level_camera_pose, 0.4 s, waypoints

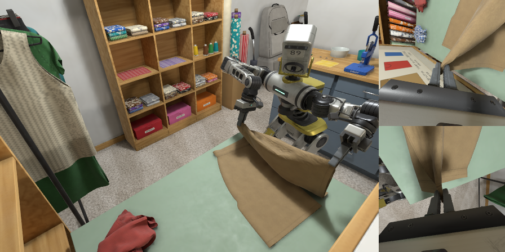R 214 608 873, -24 96 -16, -78 -29 -55, 8. L 427 514 485, -64 65 -42, 53 76 37, 9. Base. Camera 1523, -4 57 82, 100 7 0
R554652468476596484422471445008 L607629371436565458553576537009 B500500500

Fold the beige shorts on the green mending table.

R548656465479597487420475445006 L596636365440570462557572540005
